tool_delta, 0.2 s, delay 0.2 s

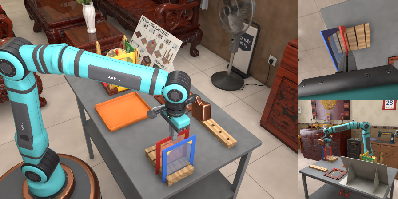R 82 734 690, 0 100 0, -51 0 86, 2. Base. Camera 918, -1 63 78, 100 1 0

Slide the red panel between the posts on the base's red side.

R500500476500500500498 B500500500
